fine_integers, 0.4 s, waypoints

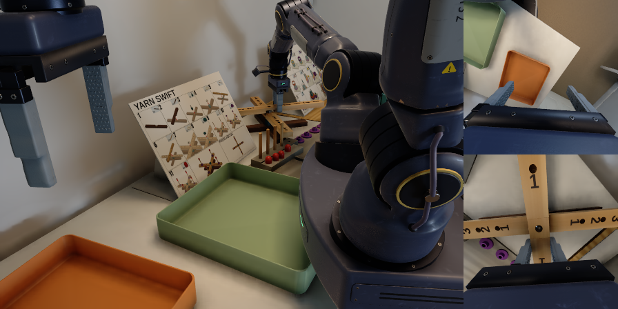R 229 -776 90, 0 -1 -100, 32 -95 0, 36. L 419 323 405, 0 0 -100, 0 100 0, 110. Base. Camera 226 628 540, 12 -90 -42, -99 -12 -3
22853,-77565,8954,30943,5161,-79,3574,41896,32326,40472,1,-31398,-9,11000,0,0,0

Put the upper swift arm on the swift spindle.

22939,-77696,8929,30940,5166,-44,0,41891,32345,40466,1,-31396,-13,11000,6,6,2
